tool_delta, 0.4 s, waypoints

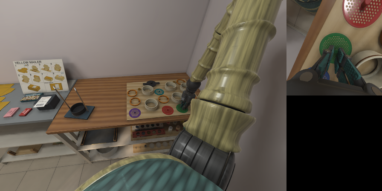R 336 647 562, -1 100 0, -38 0 93, 14. Base. Head -44 43. Camera 677, 0 68 73, 100 0 0

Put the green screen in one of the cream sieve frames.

R500500494500500500487 B500500500
